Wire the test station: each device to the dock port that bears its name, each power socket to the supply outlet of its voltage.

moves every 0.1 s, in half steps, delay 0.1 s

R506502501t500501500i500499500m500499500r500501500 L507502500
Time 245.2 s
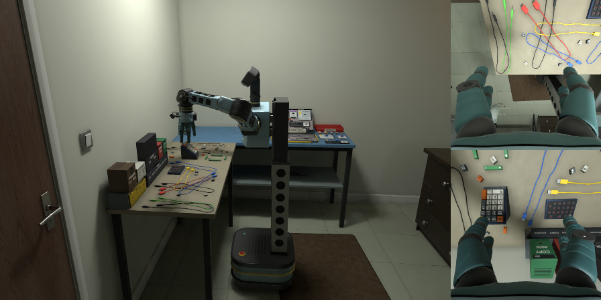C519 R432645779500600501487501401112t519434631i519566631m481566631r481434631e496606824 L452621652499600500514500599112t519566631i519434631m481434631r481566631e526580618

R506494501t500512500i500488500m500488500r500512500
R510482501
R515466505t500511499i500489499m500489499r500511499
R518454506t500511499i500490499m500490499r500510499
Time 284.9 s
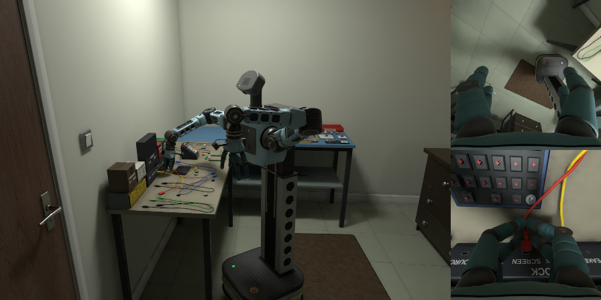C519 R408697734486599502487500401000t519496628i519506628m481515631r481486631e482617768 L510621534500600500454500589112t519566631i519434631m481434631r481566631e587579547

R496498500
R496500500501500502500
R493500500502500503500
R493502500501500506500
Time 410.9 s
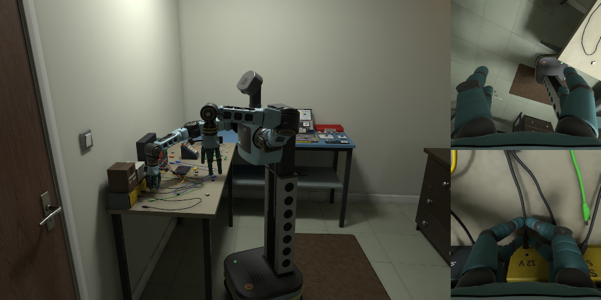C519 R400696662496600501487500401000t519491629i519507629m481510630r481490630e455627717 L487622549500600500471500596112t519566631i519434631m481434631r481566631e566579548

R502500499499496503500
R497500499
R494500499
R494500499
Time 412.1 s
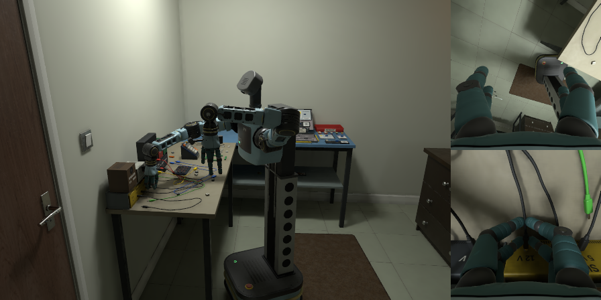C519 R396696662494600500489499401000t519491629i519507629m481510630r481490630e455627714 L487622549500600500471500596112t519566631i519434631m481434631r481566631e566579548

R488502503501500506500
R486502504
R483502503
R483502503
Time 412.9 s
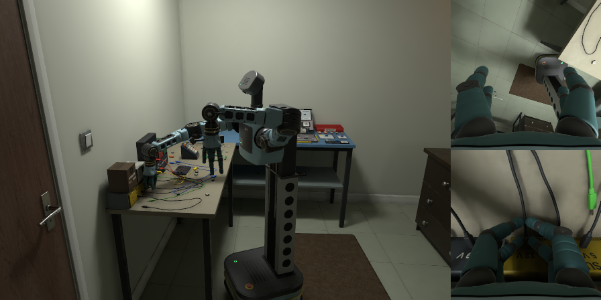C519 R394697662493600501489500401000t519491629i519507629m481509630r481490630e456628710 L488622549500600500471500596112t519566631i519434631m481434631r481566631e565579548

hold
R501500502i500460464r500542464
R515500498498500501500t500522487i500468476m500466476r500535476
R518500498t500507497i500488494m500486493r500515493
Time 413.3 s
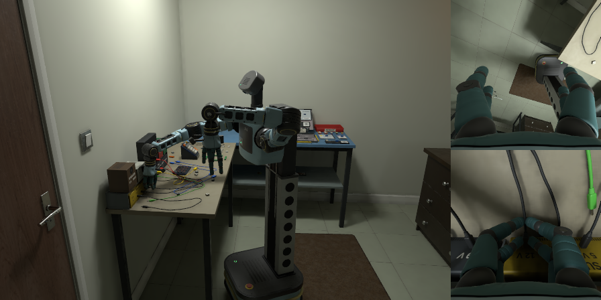C519 R394697662492600501489500401000t519491629i519507629m481510630r481490630e456628710 L487622549500600500471500596112t519566631i519434631m481434631r481566631e565578548

R515500498500498500500t500495502i500506501m500503501r500498501
Rt500494502i500509502m500506502r500496501
Rt500493502i500509502m500506502r500496501
Rt500496501i500506501m500504501r500497501
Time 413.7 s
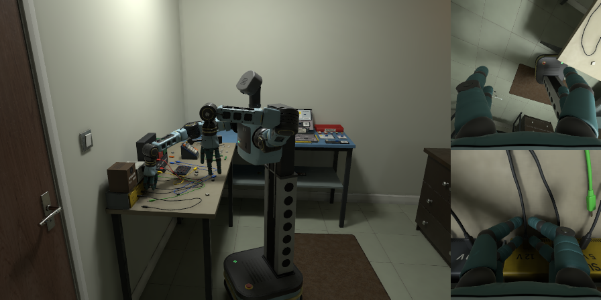C519 R394697662492600500489500401010t519487631i519512631m481513631r481486631e455628714 L486622549500600500471500596112t519566631i519434631m481434631r481566631e566579548

R509496499t500495500i500506500m500506500r500494500
R513480502m500504500r500495500
R518458503500504500500r500497500
R527430514499512498500i500501500
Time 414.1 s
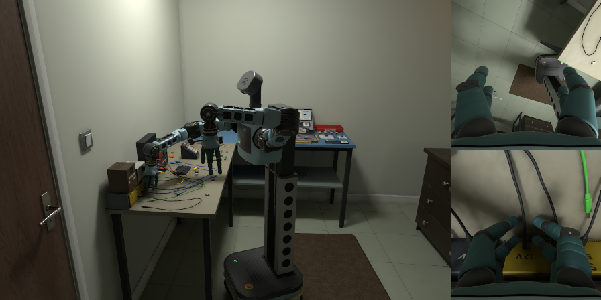C519 R396695662492600500490500401022t519481631i519519631m481519631r481481631e455627715 L487622549500600500471500596112t519566631i519434631m481434631r481566631e566579548

R535408526499520498500e494458544
R540394539500526496500
R542388545499530494500
R541402548499532494500
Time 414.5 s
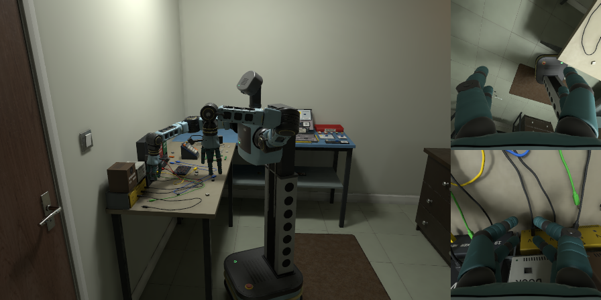C519 R400682665492600501480499402023t519481631i519519631m481519631r481480631e454621724 L487622549500600500471500596112t519566631i519434631m481434631r481566631e566579548

R542420549499534494500
R548452560498542492500
R557474573498552492500
R565494587496560490500
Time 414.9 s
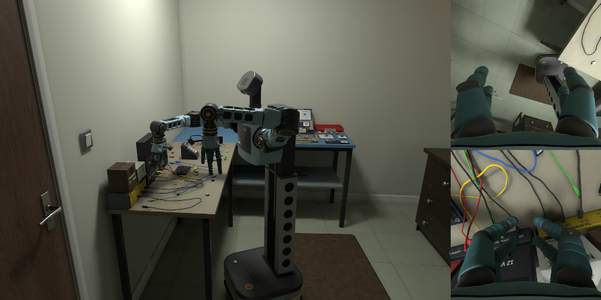C519 R408667676496600500457498410023t519481631i519519631m481519631r481480631e456615735 L487622549500600500471500596112t519566631i519434631m481434631r481566631e566579548

R570504595496566490500
R572510599494568490500
R572512602494568490500
R573514603492568491500
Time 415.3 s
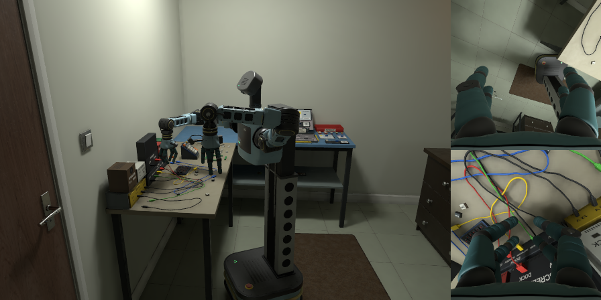C519 R417667690499600498430498428023t519481631i519519631m481519631r481480631e463616753 L487622549500600500471500596112t519566631i519434631m481434631r481566631e566579548

R571516604493568493500
R571520604491570494500
R569522605491568494500
R569526605491568496500
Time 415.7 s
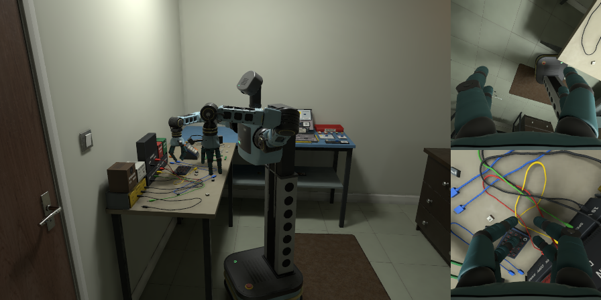C519 R430670710501600492406498466023t519481631i519519631m481519631r481480631e478617770 L487622549500600500471500596112t519566631i519434631m481434631r481566631e566579548

R568532604491566496500
R564548597492562498500
R559564588493556497500e598492534
R552574581494550499500e583494524
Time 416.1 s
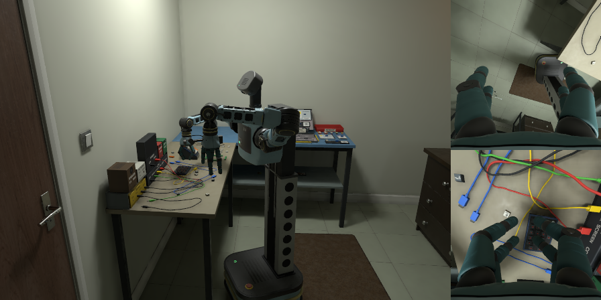C519 R441677727498599486400499504023t519481631i519519631m481519631r481480631e500615783 L487622549500600500471500596112t519566631i519434631m481434631r481566631e566579548

R547574572496544500500e570496515
R537562557496536500500
R531548542496526500500
R519528523498516501500
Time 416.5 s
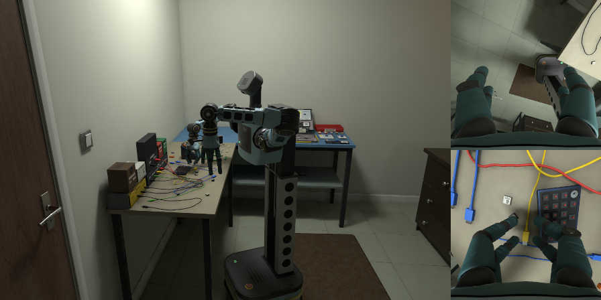C519 R448689739494598483404500529023t519481631i519519631m481519631r481480631e515614786 L487622549500600500471500596112t519566631i519434631m481434631r481566631e566579548

hold
hold
hold
R501504502492500502500t500501500i500499500m500498500r500502500
R500510504483500506500m500499500r500501500
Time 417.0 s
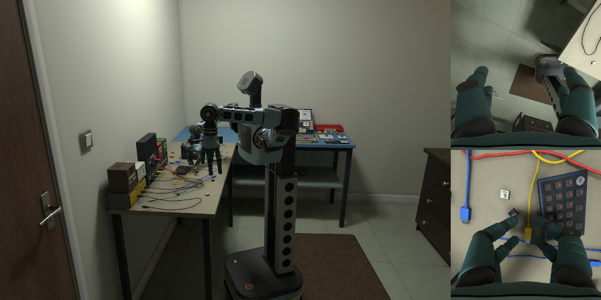C519 R449691741493598483406499534023t519481631i519519631m481519631r481480631e519613787 L487622549500600500471500596112t519566631i519434631m481434631r481566631e566579548

R500516507473502510500
R501522509469502510500
R501526506473502510500
R501532506481502507500
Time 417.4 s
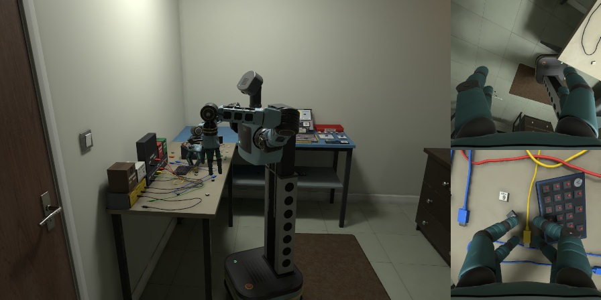C519 R449694742489595470406500535021t519481631i519519631m481518631r481481631e522613787 L487622549500600500471500596112t519566631i519434631m481434631r481566631e566579548

R502532503490502506500
R504528500
R503518498
R503508498500500500500
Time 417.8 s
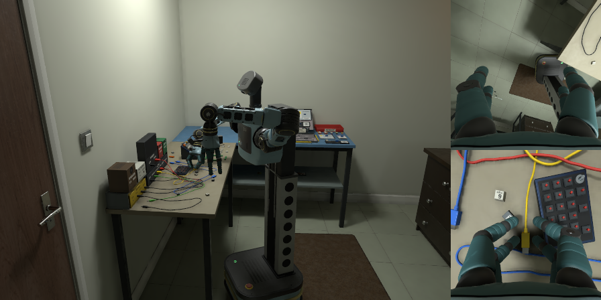C519 R448699743486591462407500536021t519481631i519519631m481518631r481481631e523613787 L487622549500600500471500596112t519566631i519434631m481434631r481566631e566579548

R503502498
Rt500505500i500495500m500494500r500505500
hold
Rt500505500i500495500m500494500r500506500
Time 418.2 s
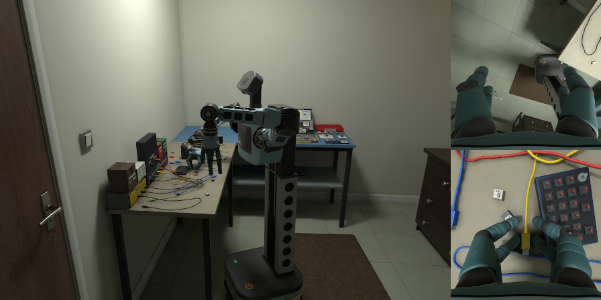C519 R449700743485591462407500536019t519483631i519518631m481518631r481482631e523613787 L487622549500600500471500596112t519566631i519434631m481434631r481566631e566579548

Rt500504500i500495500m500495500r500505500
Rt500502499i500497499m500495498r500504498
Rt500505497i500491496m500488495r500511495
Rt500510495i500485492m500480490r500518491
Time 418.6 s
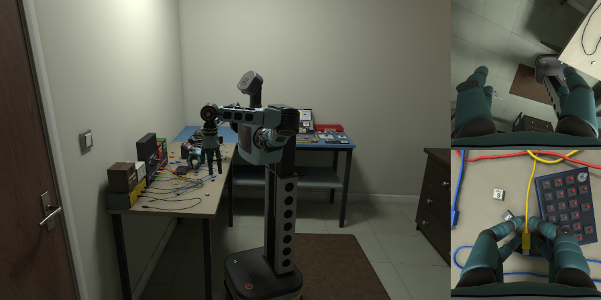C519 R449700743485591462407500536007t519489630i519511630m481514632r481486631e523613787 L487622549500600500471500596112t519566631i519434631m481434631r481566631e566579548

Rt500511495i500483491m500477489r500522489
hold
Rt500501499i500497498m500486494r500513494
Rt500495502i500506503m500496499r500503499
Rt500495502
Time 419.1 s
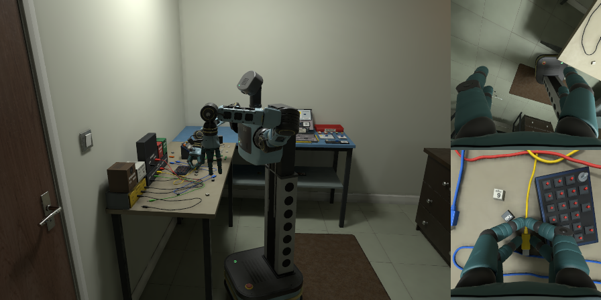C519 R449700743486591462407500536000t519492628i519505627m481513631r481487631e523613787 L487622549500600500471500596112t519566631i519434631m481434631r481566631e566579548

Ri500505502
Rt500504498i500494497m500487494r500513494
R503500498t500508497i500490495m500484493r500516493
R504490500t500509496i500487494m500481491r500519491
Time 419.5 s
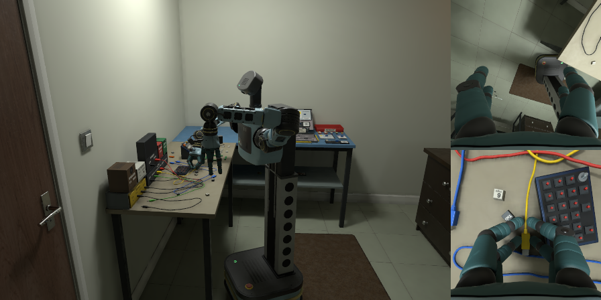C519 R449700743486591462407500536000t519491629i519507628m481513631r481486631e523613787 L487622549500600500471500596112t519566631i519434631m481434631r481566631e566579548

R505478504t500506498i500492496m500482492r500518492
R508478521502498499500t500498501i500502501m500492497r500508497
R515484540506496499500t500495502i500506503m500496499r500504499
R519494561508494498500i500506502
